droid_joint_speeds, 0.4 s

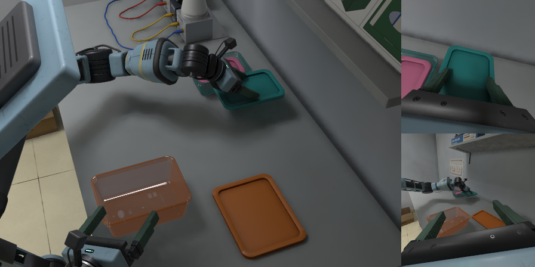R joints 56 29 5 140 -92 70 -28, 426 -138 1065, 40 91 -7, 88 -36 32, 110. L joints 85 49 -39 88 -150 71 44, 709 448 895, 74 26 -63, 33 -94 0, 85. Torso joints 330. Camera 558 -712 1842, 1 71 -70, 100 -1 0

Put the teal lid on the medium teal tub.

[0.00, 0.00, 0.00, 0.00, 0.00, 0.00, 0.00, 0.00, -0.51, 0.74, 0.24, 0.61, 0.34, -0.18, 0.20, 0.18, 0.000]
